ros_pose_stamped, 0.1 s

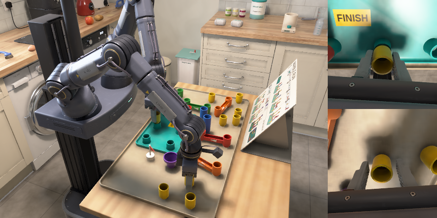R 588 -268 35, -1 0 -100, 26 -97 0, 48. L 344 0 66, 0 0 -100, -9 -100 0, 33. Base. Camera 772 -901 761, -33 77 -55, 92 39 -2
right_pose: {position: {x: 0.5881, y: -0.2682, z: 0.0345}, orientation: {x: 0.992, y: 0.129, z: -0.003, w: 0.001}}
right_gripper: {position: 0.0480}
left_pose: {position: {x: 0.3440, y: 0.0005, z: 0.0660}, orientation: {x: 0.999, y: -0.044, z: 0.000, w: 0.001}}
left_gripper: {position: 0.0331}
base: {forward: 0.0000, left: 0.0000, turn_left: 0.000}

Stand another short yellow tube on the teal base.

right_pose: {position: {x: 0.5880, y: -0.2682, z: 0.0328}, orientation: {x: 0.992, y: 0.129, z: -0.002, w: 0.001}}
right_gripper: {position: 0.0121}
left_pose: {position: {x: 0.3436, y: 0.0018, z: 0.0568}, orientation: {x: 0.999, y: -0.044, z: 0.000, w: 0.001}}
left_gripper: {position: 0.0008}
base: {forward: 0.0000, left: 0.0002, turn_left: 0.000}
